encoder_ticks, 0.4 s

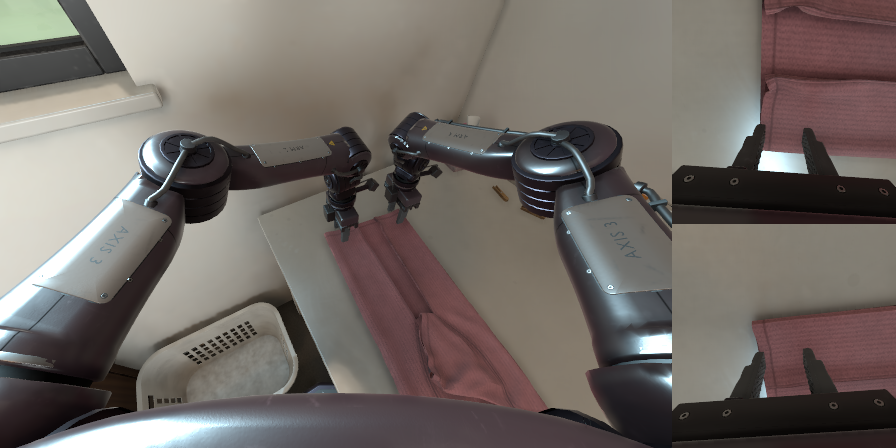R joints 93 12 -125 49 -64 24 20, 632 -181 47, 0 0 -100, -93 -37 0, 43. L joints 90 -4 -114 52 -70 14 81, 565 -15 47, 0 0 -100, -93 -37 0, 42. Torso joints 708. Base. Head 0 52. Camera 133 -1 632, 62 0 -79, 0 -100 0
3105,2190,621,2604,1321,2324,2272,43,3071,2001,748,2644,1252,2209,2969,42,708,0,0,2048,2049,2636

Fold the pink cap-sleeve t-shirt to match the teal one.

3067,2168,610,2561,1342,2323,2263,43,3036,1988,735,2611,1273,2199,2963,42,708,0,0,2048,2050,2636
